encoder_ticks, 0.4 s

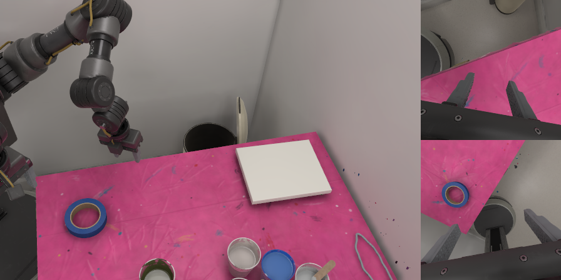R joints 164 -2 -142 95 -25 70 -167, 450 -71 1047, 0 0 -100, 0 -100 0, 110. L joints 134 30 -126 119 -71 23 92, 471 282 839, 5 16 -99, 97 21 8, 56. Torso joints 485. Camera 993 -306 1858, -26 58 -77, 86 50 8
3913,2029,427,3125,1760,2842,146,110,3576,2386,611,3399,1235,2313,3097,56,485

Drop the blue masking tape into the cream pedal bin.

3913,2029,428,3125,1760,2842,146,110,3554,2317,735,3445,1295,2339,3182,56,485
